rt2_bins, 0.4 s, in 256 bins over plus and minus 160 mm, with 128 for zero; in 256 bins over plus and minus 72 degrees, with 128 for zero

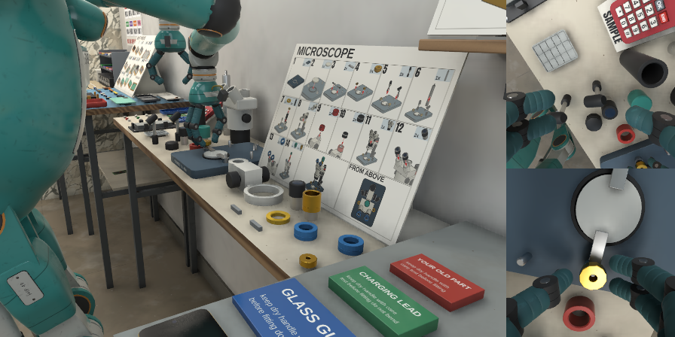R 430 50 52, 0 -2 -100, -96 -27 1, 32, tips 0 -25 146, 12 24 147, -12 24 147. L 428 295 172, 0 0 -100, 86 -51 0, 57, tips 0 38 136, 12 -37 137, -12 -37 137. Base. Camera 34 -898 305, 46 83 -31, 87 -49 0

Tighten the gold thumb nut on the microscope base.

0 127 130 128 129 128 215 190 128 128 128 128 128 128 128 128 128 128 128 128 128 128 128 138 128 128 128 128 128 128 128 128 128 128 128 128
